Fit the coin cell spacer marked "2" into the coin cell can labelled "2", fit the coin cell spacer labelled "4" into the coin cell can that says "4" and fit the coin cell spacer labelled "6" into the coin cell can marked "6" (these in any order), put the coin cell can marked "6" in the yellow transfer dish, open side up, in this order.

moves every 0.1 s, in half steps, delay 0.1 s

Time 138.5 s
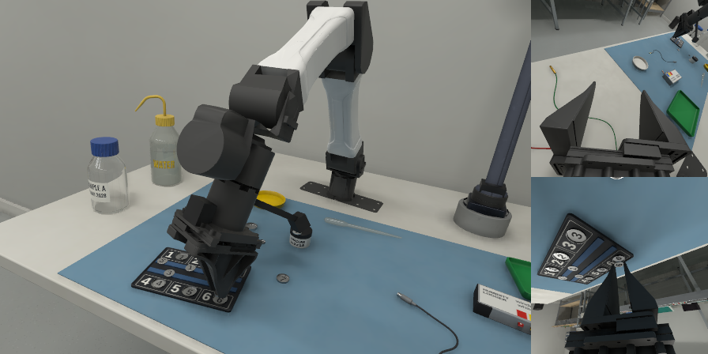C522 R492576338471589465571495429015 L664556294412543478469485594075

hold
R502518497501496498500
R502512497
hold
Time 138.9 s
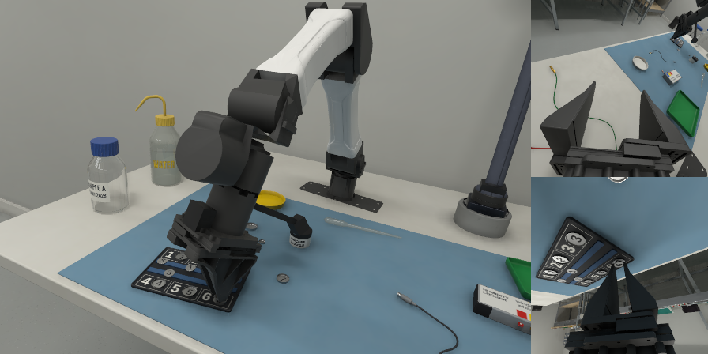C522 R492578337472589465571495430015 L664556294412543478469485594075

hold
R502512497501496498513
hold
hold
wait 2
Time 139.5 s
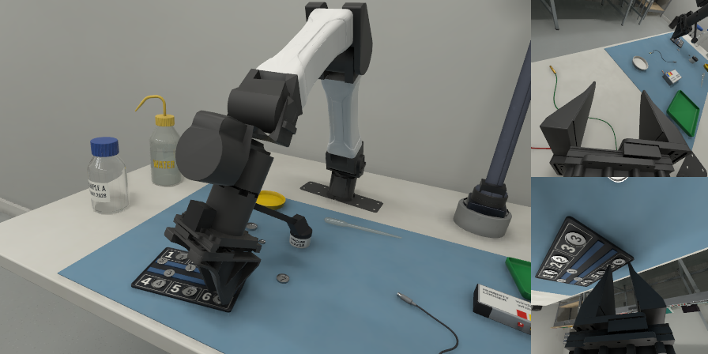C522 R492578337472589465571495430028 L664556294412543478469485594075

hold
R501518496501498498500
R501524496
R499528497
R499530497
R499532497504498498500
hold
R503524499
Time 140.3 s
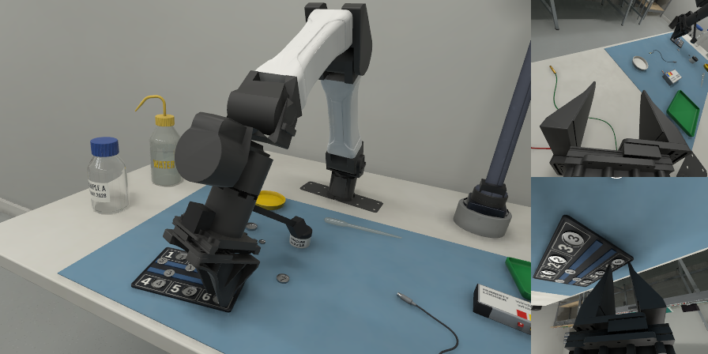C522 R491578337471589465571495430028 L664556294412543478469485594075

R501514498
R501514498502498497500
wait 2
R502514497502498497497
R502514497504498498496
hold
R504514498502498497497
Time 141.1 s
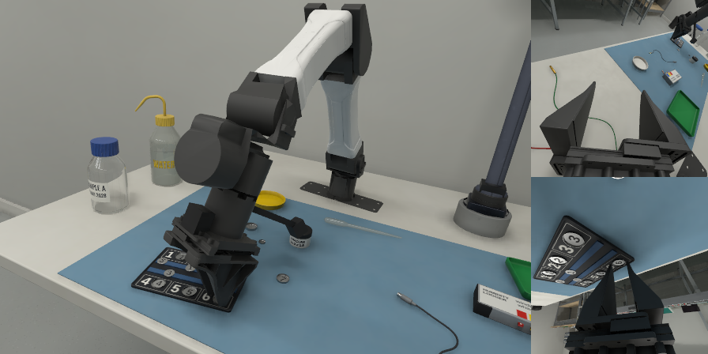C522 R491579337471589465571495430024 L664556294412543478469485594075

hold
R502514497502498497497
R502508497
R503478495497498501500
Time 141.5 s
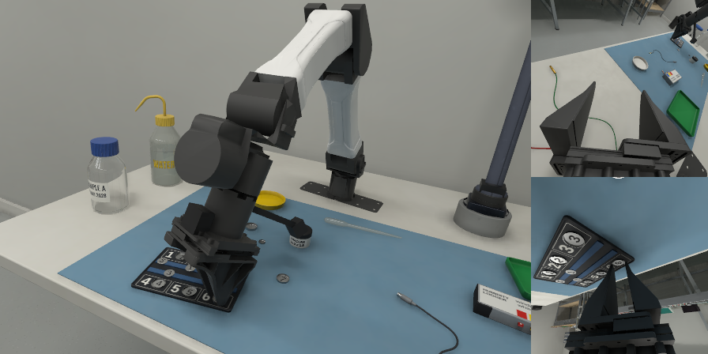C522 R491579337471589465571495430019 L664556294412543478469485594075

R503446499496498502500
R505434525497490501500
R505428557498480499500
R496418587496472502500
R488420617493470503500
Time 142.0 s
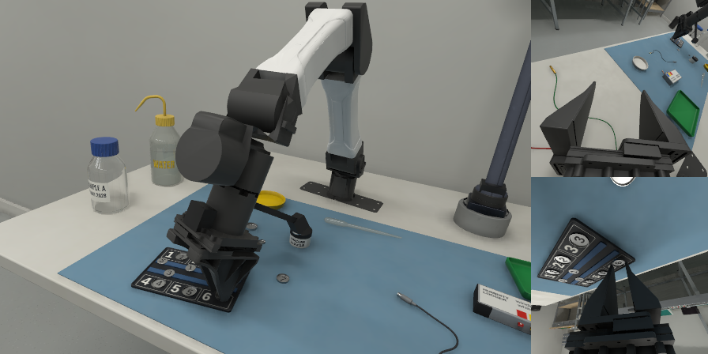C522 R492576339472590465572496431020 L664556294412543478469485594075

R483444641497470505500
R487466646497470505500
R503488648499468504500
R519498646501468503500
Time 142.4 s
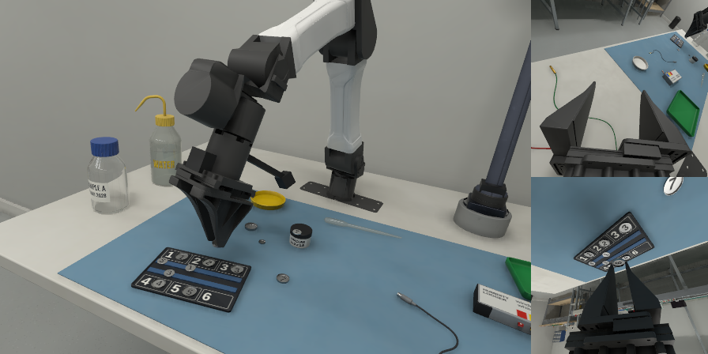C522 R488566356473588460578496437020 L664556294412543478469485594075

R534502645500466500500
R547502644500466500500
R558504646501466498500
R569506647502466497500
